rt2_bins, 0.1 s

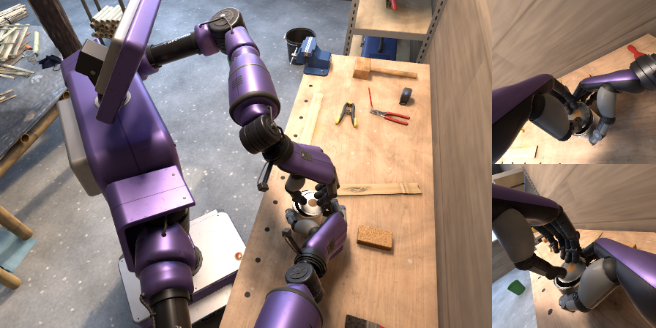R 495 -370 80, 12 86 -50, 99 -14 0, 96, tips 27 20 218, 36 140 220, 7 144 220, -22 142 213, -48 156 191. L 491 -378 148, -1 0 -100, -90 43 1, 28, tips 28 -62 212, 36 -118 217, 7 -114 217, -22 -121 213, -48 -125 191. Camera 98 -839 1086, 23 58 -78, 89 -46 -8

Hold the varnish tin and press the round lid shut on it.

0 128 128 128 128 128 128 132 128 128 128 128 128 128 128 128 128 128 128 128 128 128 128 128 128 128 128 128 128 236 128 128 128 128 129 129 128 129 129 128 132 128 128 132 128
